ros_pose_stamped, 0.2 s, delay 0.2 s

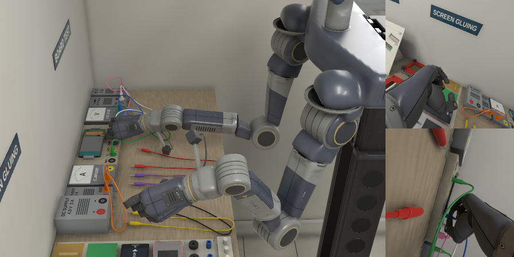R 640 -267 46, 53 -73 -44, 82 57 2, 0, tips 17 37 106, 18 56 108, 6 45 63, -10 43 56, -22 42 51. L 513 295 243, 50 -63 -59, -78 -62 0, 14, tips 17 -27 106, 17 -68 108, 6 -44 74, -10 -40 66, -21 -39 60. Base. Camera 430 1170 999, -3 -83 -55, -100 3 1
right_pose: {position: {x: 0.6398, y: -0.2672, z: 0.0457}, orientation: {x: 0.397, y: 0.749, z: -0.236, w: 0.476}}
right_gripper: {position: 0.0000}
right_thumb: {thumb_x: 0.0171, thumb_y: 0.0367, thumb_z: 0.1057}
right_index: {index_x: 0.0185, index_y: 0.0565, index_z: 0.1081}
right_middle: {middle_x: 0.0065, middle_y: 0.0452, middle_z: 0.0634}
right_ring: {ring_x: -0.0098, ring_y: 0.0426, ring_z: 0.0565}
right_little: {little_x: -0.0223, little_y: 0.0422, little_z: 0.0513}
left_pose: {position: {x: 0.5135, y: 0.2954, z: 0.2433}, orientation: {x: 0.803, y: -0.389, z: 0.406, w: 0.198}}
left_gripper: {position: 0.0143}
left_thumb: {thumb_x: 0.0171, thumb_y: -0.0265, thumb_z: 0.1064}
left_index: {index_x: 0.0173, index_y: -0.0678, index_z: 0.1078}
left_middle: {middle_x: 0.0064, middle_y: -0.0438, middle_z: 0.0743}
left_ring: {ring_x: -0.0099, ring_y: -0.0399, ring_z: 0.0661}
left_little: {little_x: -0.0214, little_y: -0.0388, little_z: 0.0597}
base: {forward: 0.0000, left: 0.0000, turn_left: 0.000}

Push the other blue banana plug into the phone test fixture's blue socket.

right_pose: {position: {x: 0.6382, y: -0.2673, z: 0.0296}, orientation: {x: 0.396, y: 0.750, z: -0.236, w: 0.474}}
right_thumb: {thumb_x: 0.0215, thumb_y: 0.0589, thumb_z: 0.0904}
right_index: {index_x: 0.0237, index_y: 0.0362, index_z: 0.0927}
right_middle: {middle_x: 0.0065, middle_y: 0.0452, middle_z: 0.0624}
right_ring: {ring_x: -0.0098, ring_y: 0.0436, ring_z: 0.0555}
right_little: {little_x: -0.0215, little_y: 0.0417, little_z: 0.0509}
left_pose: {position: {x: 0.5138, y: 0.2955, z: 0.2431}, orientation: {x: 0.803, y: -0.388, z: 0.406, w: 0.198}}
left_gripper: {position: 0.0144}
left_thumb: {thumb_x: 0.0164, thumb_y: -0.0268, thumb_z: 0.1066}
left_index: {index_x: 0.0176, index_y: -0.0676, index_z: 0.1075}
left_middle: {middle_x: 0.0064, middle_y: -0.0438, middle_z: 0.0745}
left_ring: {ring_x: -0.0099, ring_y: -0.0400, ring_z: 0.0662}
left_little: {little_x: -0.0212, little_y: -0.0388, little_z: 0.0597}
base: {forward: 0.0000, left: -0.0001, turn_left: 0.000}
